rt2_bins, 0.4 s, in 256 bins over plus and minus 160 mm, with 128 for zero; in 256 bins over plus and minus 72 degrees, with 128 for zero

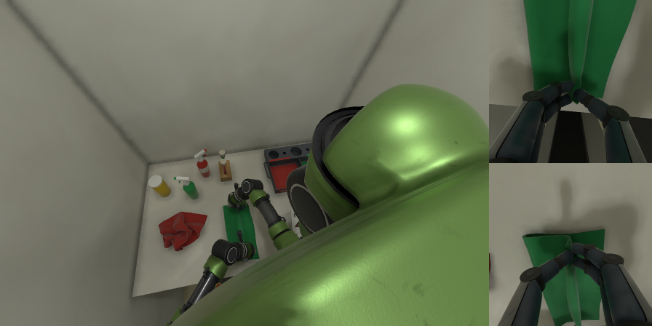R 357 -211 849, 0 0 -100, -47 -88 0, 0, tips 0 -4 145, 12 9 146, -12 8 146. L 156 -98 849, 0 0 -100, -46 -89 0, 0, tips 0 13 144, 12 -3 146, -12 -3 146. Base. Head -38 57. Camera 86 -44 1781, 42 -33 -84, -62 -78 0

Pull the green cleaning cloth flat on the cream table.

0 121 114 116 128 128 128 255 128 128 128 128 128 128 128 128 128 124 120 117 128 129 128 255 128 128 128 128 128 128 128 128 128 128 128 128 128 128
